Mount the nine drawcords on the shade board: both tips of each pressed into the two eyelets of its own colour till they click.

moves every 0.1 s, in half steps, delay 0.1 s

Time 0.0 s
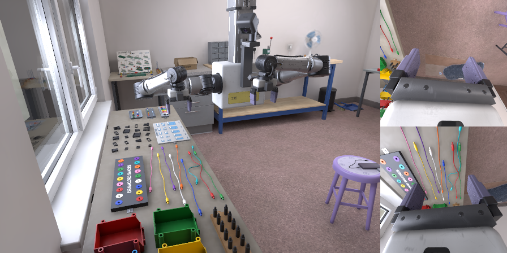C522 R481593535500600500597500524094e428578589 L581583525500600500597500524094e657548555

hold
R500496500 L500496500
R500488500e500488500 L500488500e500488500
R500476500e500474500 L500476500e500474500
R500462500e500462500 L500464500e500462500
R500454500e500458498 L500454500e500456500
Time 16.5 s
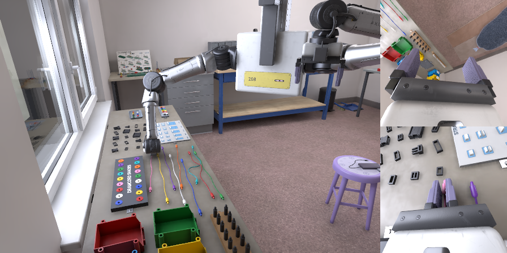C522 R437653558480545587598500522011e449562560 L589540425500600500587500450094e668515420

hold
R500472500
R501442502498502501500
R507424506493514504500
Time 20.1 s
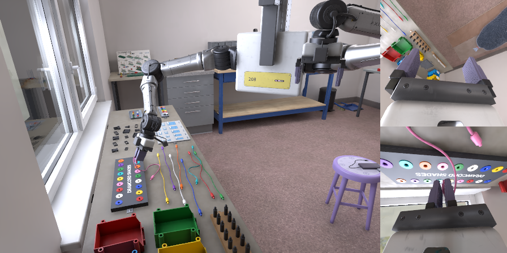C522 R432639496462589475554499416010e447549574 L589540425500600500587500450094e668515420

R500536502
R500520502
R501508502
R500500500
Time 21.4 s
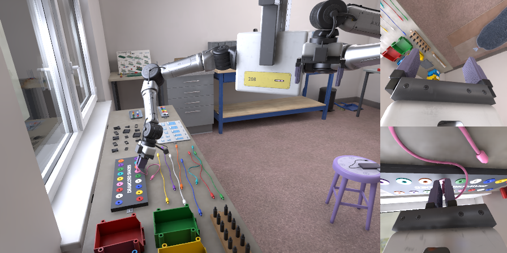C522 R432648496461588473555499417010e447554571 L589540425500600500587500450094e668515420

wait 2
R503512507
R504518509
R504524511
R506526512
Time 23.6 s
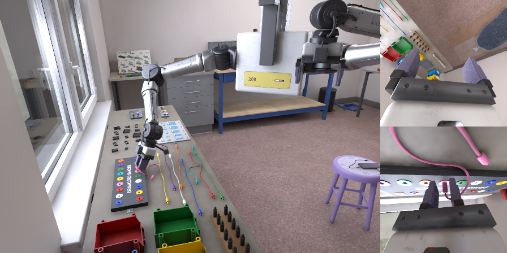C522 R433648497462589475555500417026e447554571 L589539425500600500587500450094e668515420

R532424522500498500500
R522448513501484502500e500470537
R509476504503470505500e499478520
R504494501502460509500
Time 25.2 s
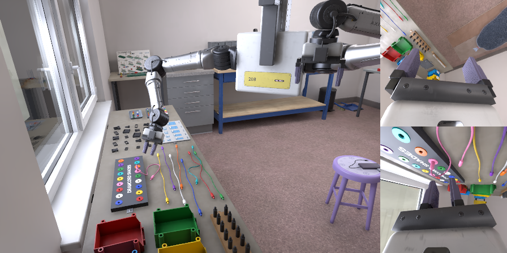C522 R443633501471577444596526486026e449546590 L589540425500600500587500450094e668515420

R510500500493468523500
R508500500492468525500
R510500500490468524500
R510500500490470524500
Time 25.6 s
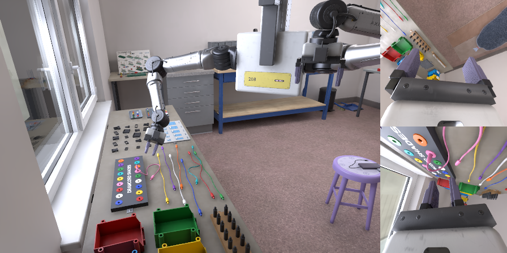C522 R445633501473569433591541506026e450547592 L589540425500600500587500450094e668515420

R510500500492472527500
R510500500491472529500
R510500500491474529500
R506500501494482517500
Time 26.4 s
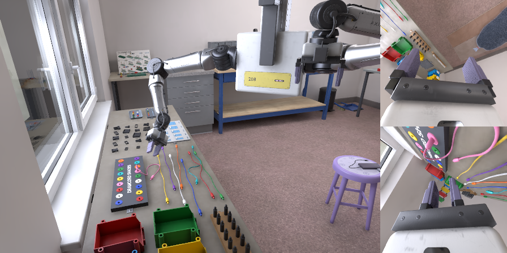C522 R447633501477557421572565526026e451549595 L589540425500600500587500450094e668515420

R508500500492480525500
R510500500490476533500
R510500500490476533500
R508500500490478533500
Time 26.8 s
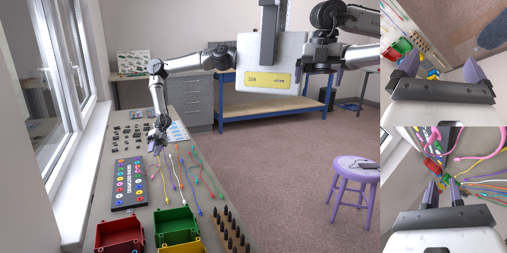C522 R449633501479550416559575530026e451550595 L589540425500600500587500450094e668515420

R508500500492478533500
R508500500494480536500
R506500499494480536500
R504500501494480536500
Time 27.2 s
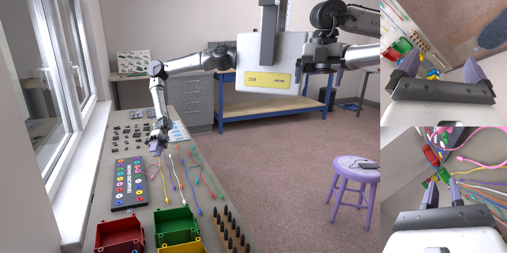C522 R450633501481540410534588533026e451552594 L589540425500600500587500450094e668515420

R501500502494482536500
R502500500496482536500
R502500499495484538500
R500500498497484538500
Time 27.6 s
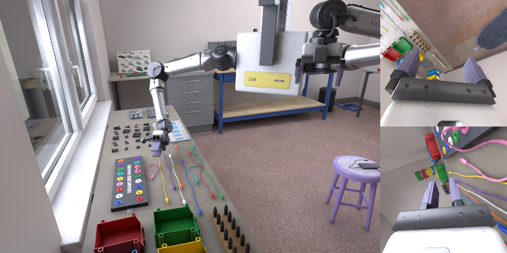C522 R451633501485532407506595532026e451554594 L589540425500600500587500450094e668515420

R500500500497486538500
R500500502500486537500e498500491
R500500502502486537500
R498498500503486540500
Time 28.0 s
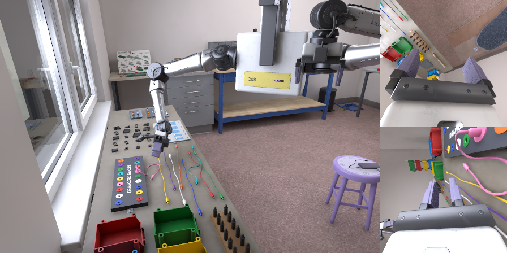C522 R451634501487527405477593529026e451555593 L589540425500600500587500450094e668515420

R500500500503488540500
R500500500503488540500
R500502500506488538500
R500500500508490539500
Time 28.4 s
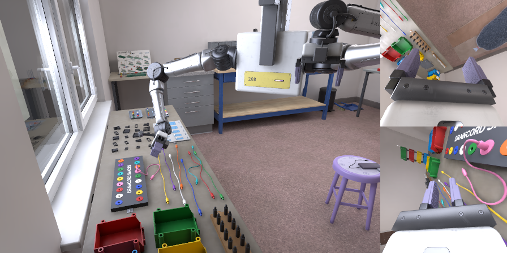C522 R451633501488525404449582528026e451554592 L589540425500600500587500450094e668515420

R500500500509490539500
R500500500510490537500
R500500500512490538500
R500498500512492538500
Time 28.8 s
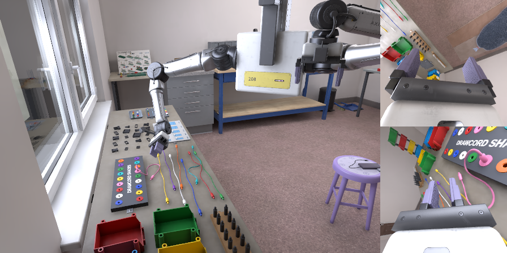C522 R451634501488528405427563528026e451554593 L589540425500600500587500450094e668515420

R500500500514492538500
R500500500516492537500
R500502500518492537500
R500510500518494537500
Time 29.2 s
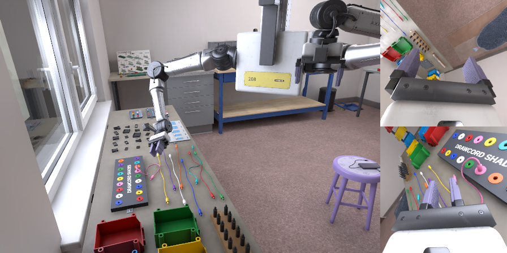C522 R451633501485534407412538528026e451553594 L589540425500600500587500450094e668515420

R500524500519494535500
R500542500521494536500e494512472
R500552500521496534500
R500536498513498522500
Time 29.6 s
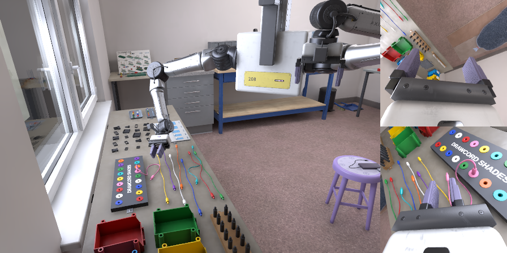C522 R451638501480542412404511527026e451554591 L589540425500600500587500450094e668515420

hold
R500502502502500500500
hold
hold
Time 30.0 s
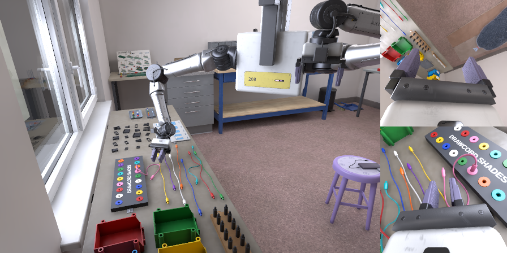C522 R451643501476546414404500527026e450556588 L589540425500600500587500450094e668515420

R493510459500498500500
R485522425
R481528414
R484532435500498500500
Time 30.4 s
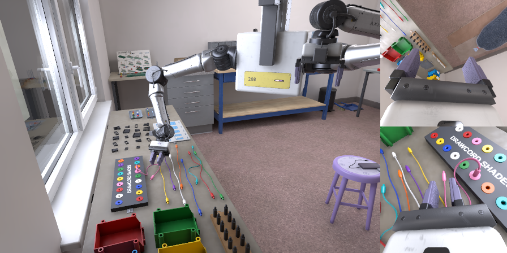C522 R450645494477546414403500526026e450559583 L589540425500600500587500450094e668515420

R491536467
R497536487500500500474
R499524498
R500510500
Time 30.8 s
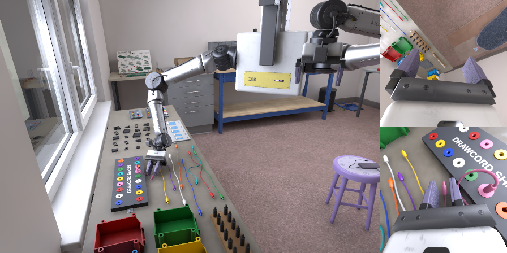C522 R447652485478545414403500525026e451566574 L589540425500600500587500450094e668515420

R500502500
hold
hold
hold
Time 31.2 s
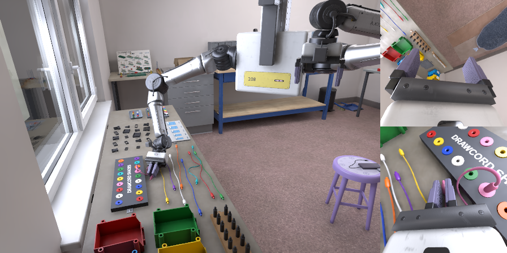C522 R447653485477545414403500525011e451566573 L589540425500600500587500450094e668515420

hold
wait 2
R502472500
R502444500502498500500
R496428499506488510500e486446525
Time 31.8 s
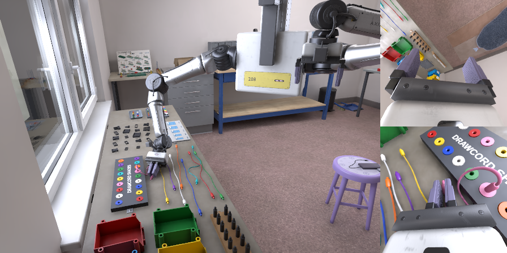C522 R447651485477546414403500525010e451565574 L589540425500600500587500450094e668515420

R494434499510478521500
R493442496511472525500
R493452496511472525500
R491458496513472525500
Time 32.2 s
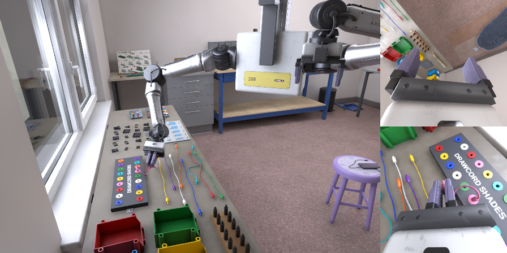C522 R446638485483548414402488513010e448555579 L589540425500600500587500450094e668515420

R489464495512472527500
R485472494512472527500
R485480494513472525500
R483488494513472525500
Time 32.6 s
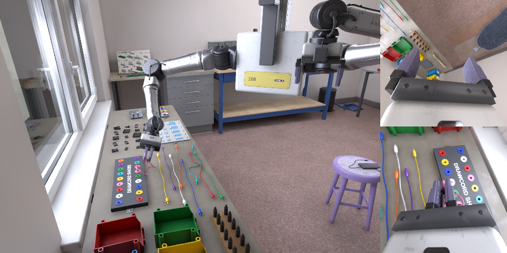C522 R444630484490553416405469491010e448549582 L589540425500600500587500450094e668515420

R479492493513472525500
R479498493513472525500
R479498491513472525500
R479500491513472525500
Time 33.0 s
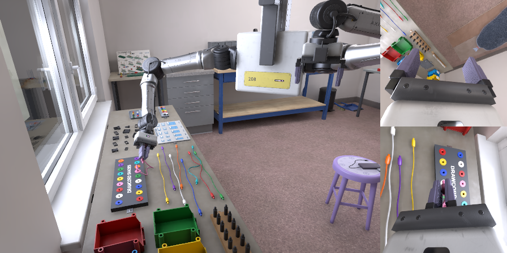C522 R440628482497559420416454470010e447547581 L589540425500600500587500450094e668515420

R478498491513472525500
R479500493513472525500
R479498491513472525500
R479498491513472525500
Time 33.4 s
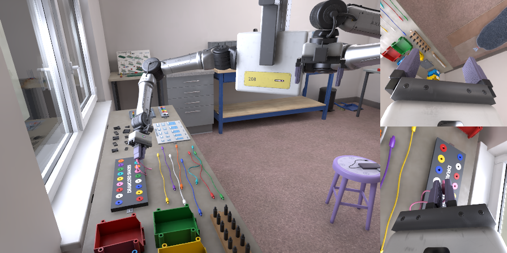C522 R436628481501566425434444450010e447548579 L589540425500600500587500450094e668515420

R478498491513472525500
R479498491512472527500
R479498491513472525500
R479498491513472525500
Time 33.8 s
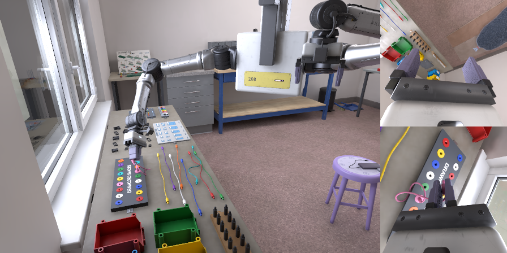C522 R432628479503573432456439434010e447548576 L589540425500600500587500450094e668515420

R479498491511472525500
R481500492510472527500
R481500492513474525500
R479500491513474525500
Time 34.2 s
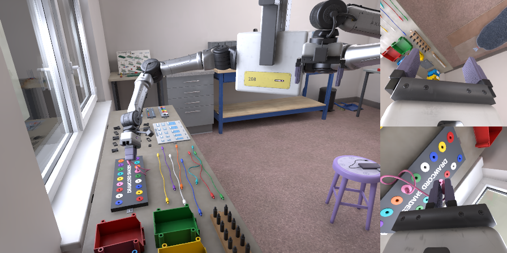C522 R428627477502579438482439422010e446548572 L589540425500600500587500450094e668515420

R479498491513472525500
R481498492512472527500
R481498492512472527500
R481500492513472525500
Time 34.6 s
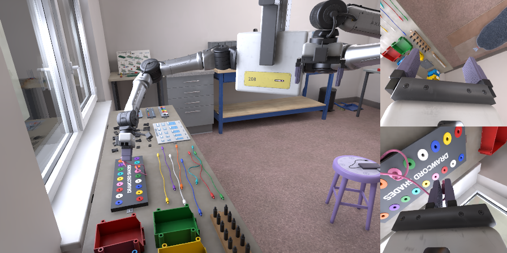C522 R424627475498584446509446416010e446547568 L589540425500600500587500450094e668515420

R481500492513472525500
R481500492513472525500
R483500494513472525500
R485500494513472525500
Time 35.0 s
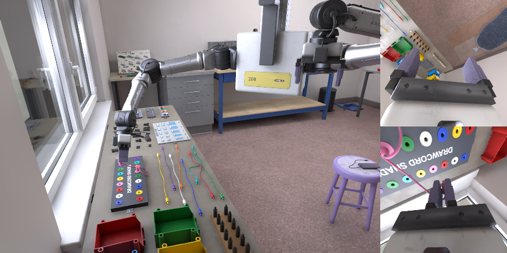C522 R420627474492588452535458416010e446547564 L589540425500600500587500450094e668515420

R487500495512474527500
R489500493512474527500
R493502494513472525500
R495512497513472525500
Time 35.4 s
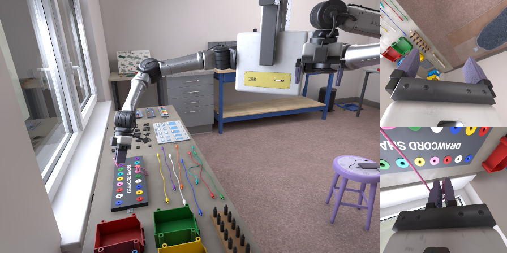C522 R417627472484589458557474422010e446546560 L589540425500600500587500450094e668515420

R495524497513472525500
R499542498513472525500
R500556498511474525500
R502560500507484516500
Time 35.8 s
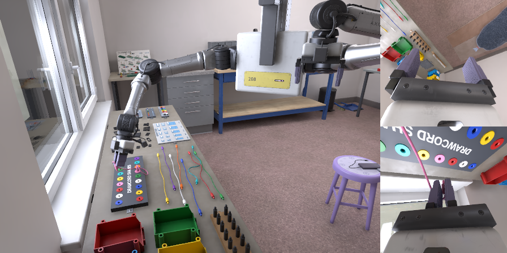C522 R416632472476589462575492434010e446547556 L589540425500600500587500450094e668515420

R500556502
R500544502
R500532500500500500500
R500518498
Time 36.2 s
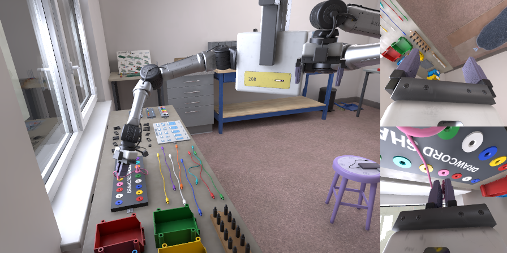C522 R416643472472589463580500440010e448553551 L589540425500600500587500450094e668515420

hold
hold
hold
hold
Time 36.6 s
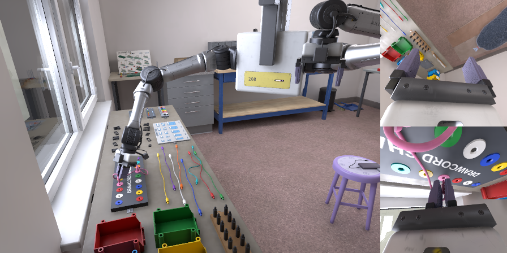C522 R416646472472589463580500440010e449554550 L589540425500600500587500450094e668515420

R500506502
R501514502
R501518502
R502516500
R503518505
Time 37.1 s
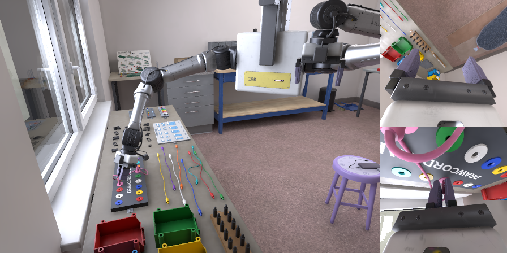C522 R416647472472589463580500440010e449555550 L589540425500600500587500450094e668515420

R504522509
R505526513
R505528513
R505528513
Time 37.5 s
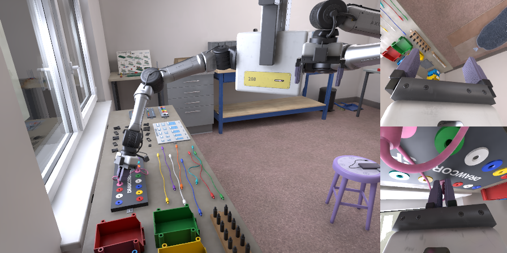C522 R416649472472588461580499440010e449556550 L589539425500600500587500450094e668515420

hold
hold
R507526514
hold
R504514509
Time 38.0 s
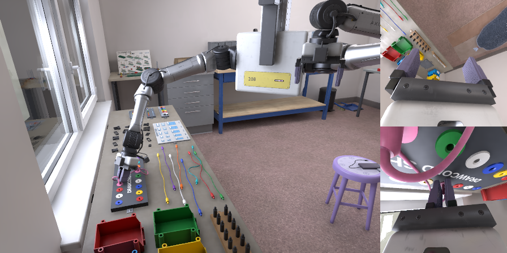C522 R416650472472587460580499440010e449557550 L589540425500600500587500450094e668515420

R499500504507500497516
R500498502
hold
hold
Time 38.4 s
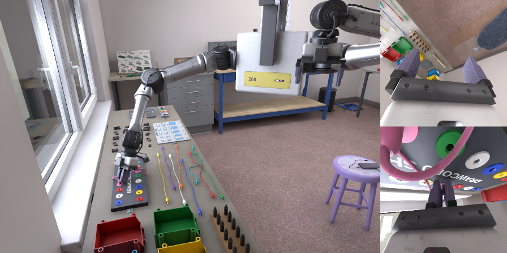C522 R417650472473588462580499440013e449557549 L589540425500600500587500450094e668515420

hold
hold
R492494506
R498472516
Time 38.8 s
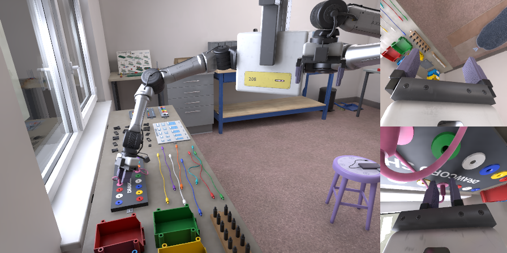C522 R417650471473589462580499440025e449557549 L589539425500600500587500450094e668515420

R508446527e484458543
R517424535e481446557
R523424532500502500500
R520446519499514496500
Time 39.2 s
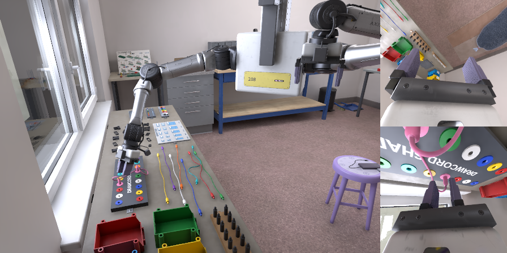C522 R419641476472589463580500440026e447550556 L589540425500600500587500450094e668515420

R511474507498528491500
R507494497495536487500
R508498494493538486500
R512500494493538486500
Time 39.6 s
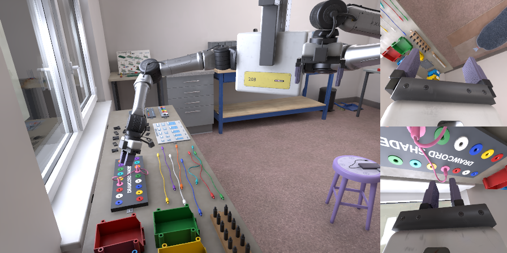C522 R422633478471589466569494428026e446547562 L589540425500600500587500450094e668515420

R516500493491536486500
R518502492491536486500
R521502490489534485500
R525500489487534485500
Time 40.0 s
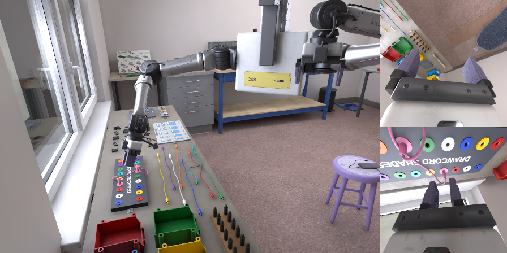C522 R425633477472590468547484413026e446548561 L589540425500600500587500450094e668515420

R527500490487534485500
R527500488485532484500
R528500486486532482500
R529500488484532482500
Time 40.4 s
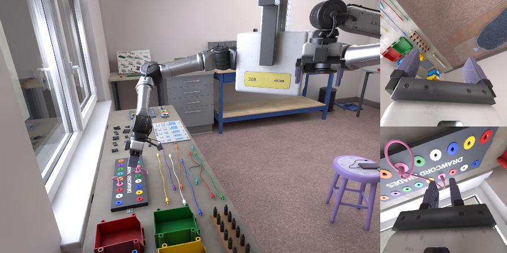C522 R430633475474590466523471407026e446550561 L589540425500600500587500450094e668515420

R529500488484530482500
R529500488482528479500e501504504
R530500486480528479500
R530500486480528479500
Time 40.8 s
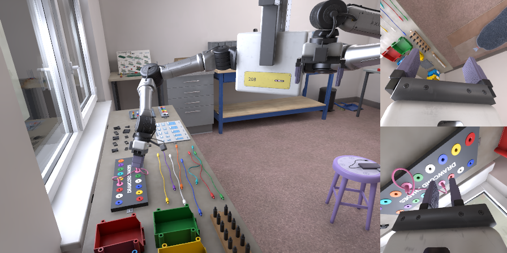C522 R436633472478589461498459409026e447552562 L589540425500600500587500450094e668515420

R529502488480528479500
R529500488481526477500
R530500486481524477500
R530500486479524475500
